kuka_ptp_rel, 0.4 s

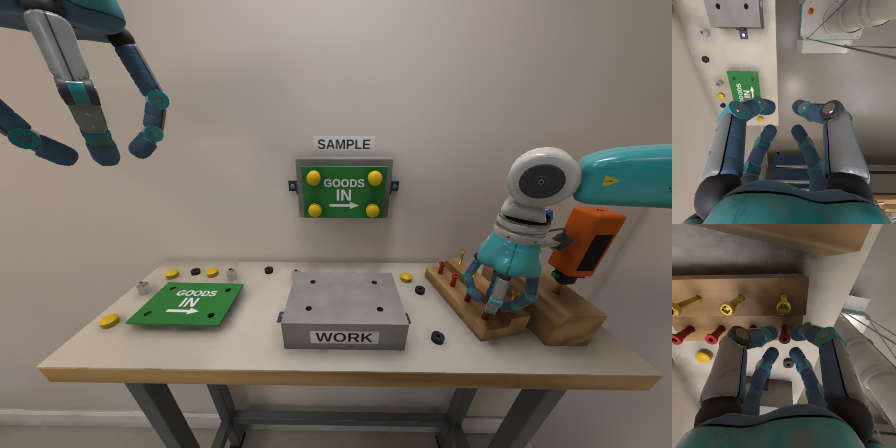R joints 51 50 -63 94 -111 81 87, 461 -266 68, 1 0 -100, -82 58 -1, 23, tips 0 -18 123, 18 0 123, 0 18 123, -18 0 123. L joints 86 61 -63 123 -76 95 -55, 359 189 329, 1 -1 -100, -71 -70 0, 30, tips 0 22 123, 22 0 123, 0 -22 123, -22 0 123. Torso joints 571. Base. Head 0 25. Camera 168 0 348, 91 0 -42, 0 -100 0

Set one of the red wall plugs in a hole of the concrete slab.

R: PTP_REL {A1 -1.05, A2 -1.22, A3 -0.88, A4 -1.99, A5 -1.29, A6 -1.77, A7 -1.19}
R: GRIP(11.2)
R: SET_thumb({thumb_x 0.0, thumb_y 5.2, thumb_z 0.6})
R: SET_index({index_x -5.5, index_y 0.0, index_z 0.2})
R: SET_middle({middle_x 0.0, middle_y -5.5, middle_z 0.2})
R: SET_ring({ring_x 5.5, ring_y 0.0, ring_z 0.2})
L: GRIP(29.5)
